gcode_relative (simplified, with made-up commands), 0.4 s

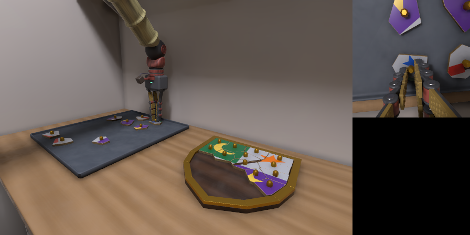R 799 -84 34, 0 0 -100, 33 94 0, 10. Base. Camera 127 -460 265, 88 37 -29, 39 -92 1

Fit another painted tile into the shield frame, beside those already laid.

G91 G1 X-11.7 Y-13.5 Z29.0 A-0.1 B0.0 C1.5 S0.0
